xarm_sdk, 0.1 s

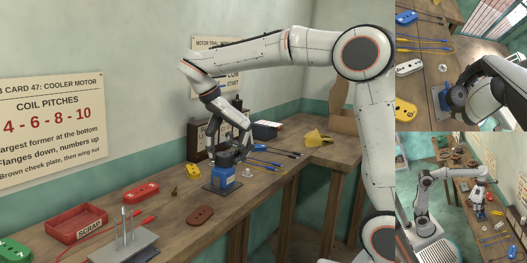R 475 -230 105, 11 6 -99, -88 -46 -13, 50, tips 21 30 176, 34 102 178, 9 100 177, -14 57 91, -30 56 82. Camera 267 637 448, 31 -91 -29, -94 -33 2
arm.set_servo_cartesian([474.9, -229.9, 105.0, -172.7, 0.1, -62.4])
arm.set_gripper_position(311)
arm.move_thumb(21.4, 29.9, 176.1)
arm.move_index(33.6, 101.7, 177.5)
arm.move_middle(8.7, 100.4, 177.5)
arm.move_ring(-13.8, 57.1, 91.4)
arm.move_little(-30.5, 56.1, 82.5)

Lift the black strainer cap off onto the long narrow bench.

arm.set_servo_cartesian([474.5, -230.8, 106.0, -172.5, -0.2, -38.7])
arm.set_gripper_position(212)
arm.move_thumb(24.9, 71.7, 163.7)
arm.move_index(31.7, 81.1, 172.6)
arm.move_middle(8.3, 79.8, 170.5)
arm.move_ring(-13.8, 57.0, 87.6)
arm.move_little(-29.4, 57.0, 78.5)
